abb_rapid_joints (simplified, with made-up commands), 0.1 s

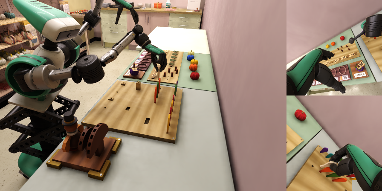R joints 122 11 -78 69 47 -100 57, 704 -58 123, 9 -28 -96, 96 -23 16, 1, tips 15 39 124, 25 54 126, 6 56 125, -10 40 60, -21 39 54. L joints 155 47 -82 91 95 -103 45, 520 197 312, 0 0 -100, -100 0 0, 96, tips 15 12 123, 21 -106 124, 4 -106 125, -13 -107 122, -28 -104 102. Torso joints 87. Base. Camera 600 -956 502, 2 86 -52, 100 -1 2
T_ROB_R: MoveAbsJ [121.9,11.3,-78.5,68.9,46.6,-99.6,57.2], v10, fine, tool0;
T_ROB_R: g_MoveTo 1.0;
T_ROB_R: Set_thumb [14.8,39.0,124.3];
T_ROB_R: Set_index [24.7,53.9,125.9];
T_ROB_R: Set_middle [6.0,56.0,125.1];
T_ROB_R: Set_ring [-9.7,39.9,59.9];
T_ROB_R: Set_little [-21.0,39.5,54.3];
T_ROB_L: MoveAbsJ [155.0,47.2,-81.6,91.2,95.3,-103.5,45.0], v10, fine, tool0;
T_ROB_L: g_MoveTo 96.0;
T_ROB_L: Set_thumb [15.1,12.0,123.1];
T_ROB_L: Set_index [21.1,-105.7,124.2];
T_ROB_L: Set_middle [4.0,-106.2,125.3];
T_ROB_L: Set_ring [-12.5,-106.9,121.5];
T_ROB_L: Set_little [-28.1,-104.4,102.2];
Set_torso [86.5];
Set_base [0.0,0.0,0.0];

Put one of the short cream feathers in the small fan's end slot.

T_ROB_R: MoveAbsJ [123.6,20.0,-74.6,79.3,51.0,-101.1,60.8], v500, fine, tool0;
T_ROB_R: g_MoveTo 0.0;
T_ROB_R: Set_thumb [16.8,55.9,117.6];
T_ROB_R: Set_index [22.2,45.0,122.6];
T_ROB_R: Set_middle [5.5,48.4,121.4];
T_ROB_R: Set_ring [-9.8,40.4,58.1];
T_ROB_R: Set_little [-21.0,40.5,52.6];
T_ROB_L: MoveAbsJ [155.3,46.9,-81.5,90.8,95.3,-103.7,45.0], v20, fine, tool0;
Set_torso [85.0];
Set_base [0.0,-0.2,0.0];
